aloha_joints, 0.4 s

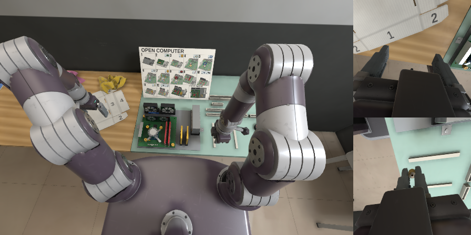R joints -2 13 43 123 -11 2 -80, 286 -182 93, -1 -1 -100, 100 6 -1, 15. L joints 37 25 26 97 0 32 -38, 368 425 152, 1 0 -100, 0 -100 0, 94. Torso joints 804. Base. Camera 6 5 805, 48 2 -88, 5 -100 0
[0.654, 0.442, 0.449, 1.692, 0.001, 0.551, -0.655, 1.00, -0.035, 0.226, 0.745, 2.147, -0.199, 0.030, -1.398, 0.15, 0.804, 0.000, 0.000, 0.000]

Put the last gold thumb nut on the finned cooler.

[0.655, 0.440, 0.448, 1.694, 0.003, 0.551, -0.657, 1.00, -0.297, 0.441, 0.273, 2.423, -0.306, 0.007, -1.539, 0.00, 0.804, 0.000, 0.000, 0.000]
